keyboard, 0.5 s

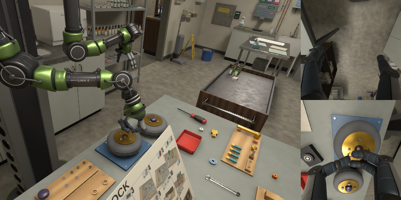R -18 539 641, -6 100 3, -91 -7 41, 0, tips 0 -9 129, 12 10 131, -12 5 130. L -110 455 1229, 9 99 10, -79 1 61, 126, tips 0 75 145, 12 -74 147, -12 -74 147. Base. Camera 648, 6 50 86, 99 -12 0

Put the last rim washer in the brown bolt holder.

R> a35 s28 k2 e33
